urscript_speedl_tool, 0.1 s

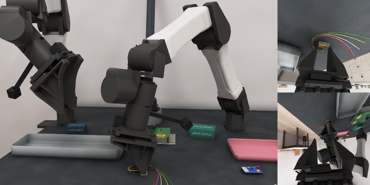R -169 153 599, 66 74 -14, 19 2 98, 50. L 6 293 589, -25 97 -4, 19 1 -98, 31. Camera 310, 0 20 98, 100 1 0

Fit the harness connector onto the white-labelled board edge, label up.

speedl(in_tool([0.000, 0.000, 0.000, 0.00, 0.00, 0.00]), a=5) # right
rq_move(84) # right
speedl(in_tool([0.006, -0.011, -0.002, 0.00, 0.03, -0.23]), a=5) # left
rq_move(183) # left
